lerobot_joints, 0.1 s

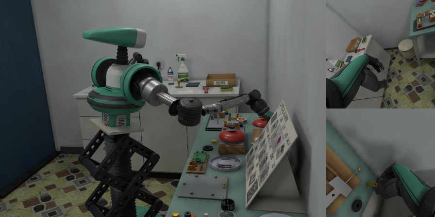R joints 27 73 -18 87 38 -73 40, 490 -612 67, -18 -23 -96, 78 -62 0, 11, tips 15 28 124, 15 66 125, 6 43 74, -10 40 66, -22 39 59. L joints 15 49 23 127 57 -100 11, 431 365 192, 0 1 -100, -100 9 0, 30, tips 15 -24 125, 24 -69 126, 6 -69 125, -10 -41 66, -21 -39 59. Torso joints 238. Base. Camera -628 -1562 648, 48 83 -28, 86 -51 -7
{"right_j1.pos": 26.7, "right_j2.pos": 73.4, "right_j3.pos": -17.7, "right_j4.pos": 87.3, "right_j5.pos": 37.6, "right_j6.pos": -73.3, "right_j7.pos": 40.3, "right_grip.pos": 12, "right_thumb_x.pos": 15.1, "right_thumb_y.pos": 28.1, "right_thumb_z.pos": 124.5, "right_index_x.pos": 15.0, "right_index_y.pos": 65.5, "right_index_z.pos": 125.3, "right_middle_x.pos": 5.9, "right_middle_y.pos": 43.1, "right_middle_z.pos": 73.8, "right_ring_x.pos": -9.7, "right_ring_y.pos": 39.9, "right_ring_z.pos": 65.8, "right_little_x.pos": -21.6, "right_little_y.pos": 39.4, "right_little_z.pos": 59.0, "left_j1.pos": 15.2, "left_j2.pos": 49.0, "left_j3.pos": 22.9, "left_j4.pos": 127.2, "left_j5.pos": 57.2, "left_j6.pos": -100.3, "left_j7.pos": 11.1, "left_grip.pos": 31, "left_thumb_x.pos": 15.2, "left_thumb_y.pos": -24.1, "left_thumb_z.pos": 124.5, "left_index_x.pos": 24.2, "left_index_y.pos": -69.3, "left_index_z.pos": 126.0, "left_middle_x.pos": 6.5, "left_middle_y.pos": -69.3, "left_middle_z.pos": 125.5, "left_ring_x.pos": -10.1, "left_ring_y.pos": -40.7, "left_ring_z.pos": 65.6, "left_little_x.pos": -21.0, "left_little_y.pos": -39.3, "left_little_z.pos": 59.2, "t1.pos": 238.0, "forward.pos": 0.0, "left.pos": 0.0, "turn_left.pos": 0.0}

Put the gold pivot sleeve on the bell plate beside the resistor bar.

{"right_j1.pos": 25.7, "right_j2.pos": 72.3, "right_j3.pos": -18.3, "right_j4.pos": 86.4, "right_j5.pos": 36.2, "right_j6.pos": -71.6, "right_j7.pos": 41.2, "right_grip.pos": 11, "right_thumb_x.pos": 14.4, "right_thumb_y.pos": 28.4, "right_thumb_z.pos": 124.4, "right_index_x.pos": 14.7, "right_index_y.pos": 65.7, "right_index_z.pos": 125.3, "right_middle_x.pos": 5.8, "right_middle_y.pos": 43.2, "right_middle_z.pos": 73.3, "right_ring_x.pos": -9.8, "right_ring_y.pos": 40.7, "right_ring_z.pos": 64.9, "right_little_x.pos": -21.4, "right_little_y.pos": 39.4, "right_little_z.pos": 59.1, "left_j1.pos": 15.3, "left_j2.pos": 49.0, "left_j3.pos": 22.9, "left_j4.pos": 127.2, "left_j5.pos": 57.2, "left_j6.pos": -100.3, "left_j7.pos": 11.1, "left_grip.pos": 31, "left_thumb_x.pos": 15.0, "left_thumb_y.pos": -24.1, "left_thumb_z.pos": 124.5, "left_index_x.pos": 24.2, "left_index_y.pos": -69.3, "left_index_z.pos": 126.0, "left_middle_x.pos": 6.5, "left_middle_y.pos": -69.2, "left_middle_z.pos": 125.5, "left_ring_x.pos": -10.2, "left_ring_y.pos": -40.7, "left_ring_z.pos": 65.4, "left_little_x.pos": -21.4, "left_little_y.pos": -39.3, "left_little_z.pos": 58.5, "t1.pos": 238.0, "forward.pos": 0.0, "left.pos": 0.1, "turn_left.pos": 0.0}
